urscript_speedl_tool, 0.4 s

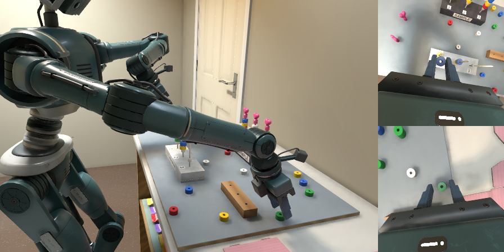R 248 416 610, 40 91 12, 30 0 -95, 40. L -57 265 977, 54 82 18, 31 1 -95, 22. Base. Camera 460, 1 31 95, 100 -2 0

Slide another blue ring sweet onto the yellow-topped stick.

speedl(in_tool([0.000, 0.000, 0.000, 0.00, 0.00, 0.00]), a=5) # right
rq_move(163) # right
speedl(in_tool([0.033, 0.001, 0.032, 0.00, 0.00, 0.00]), a=5) # left
rq_move(210) # left
set_base([0.000, 0.000, 0.000])
